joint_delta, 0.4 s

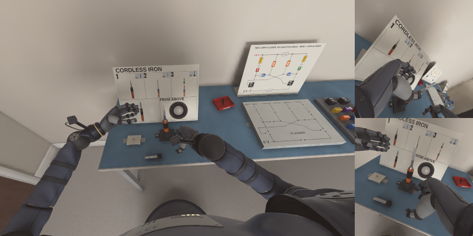R joints 9 28 -43 136 6 -84 67, 389 -48 110, 3 40 -92, 100 -8 0, 33, tips 15 13 124, 16 78 125, 6 44 74, -10 40 66, -21 39 59. L joints 7 35 -16 100 119 -38 9, 506 116 195, -8 -100 0, -100 8 1, 53, tips 15 -14 125, 21 -82 126, 4 -82 126, -13 -82 122, -27 -83 111. Torso joints 757. Base. Head -8 53. Camera 124 -11 640, 60 -9 -80, -14 -99 0

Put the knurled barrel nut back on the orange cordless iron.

R579375366421361316460493t500507500i500494500m500500499r500500500l500500500 L500500500500500500500492t500498500i500506500m500506500r500506500l500503498 B500500500 E500500
